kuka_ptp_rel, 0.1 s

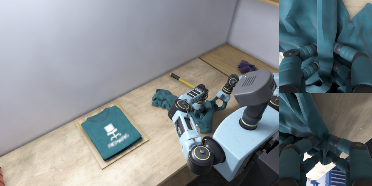R joints 97 89 -116 125 -77 61 14, 355 -261 962, 0 44 -90, -97 -23 -11, 1, tips 18 -10 129, 19 6 128, -19 8 128, -19 -8 129. L joints 88 -19 -114 59 -81 62 -17, 433 -175 913, 7 -11 -99, -9 -99 10, 1, tips 19 11 128, 19 -7 128, -19 -8 128, -19 10 129. Torso joints 766. Base. Camera -153 632 2049, 61 -37 -71, -56 -83 -5

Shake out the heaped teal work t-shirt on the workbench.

R: PTP_REL {A1 0.56, A2 -0.23, A3 0.72, A4 0.56, A5 -0.72, A6 1.04, A7 1.53}
R: GRIP(0.0)
L: PTP_REL {A1 1.38, A2 0.92, A3 0.65, A4 1.54, A5 0.44, A6 0.72, A7 2.14}
L: GRIP(0.0)
